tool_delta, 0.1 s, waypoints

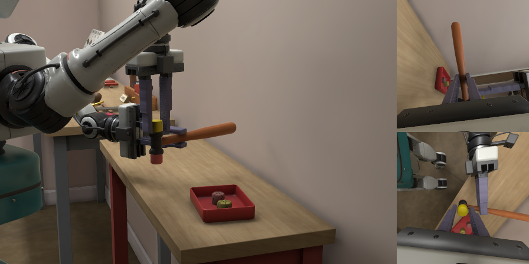R -94 277 1283, 0 100 0, 73 0 69, 39. L -43 316 1329, 85 0 -53, 0 -100 0, 21. Base. Camera 442, 0 22 98, 100 0 0

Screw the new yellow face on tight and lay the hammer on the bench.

R500500500500500442500 L500500500500500500479 B500500500
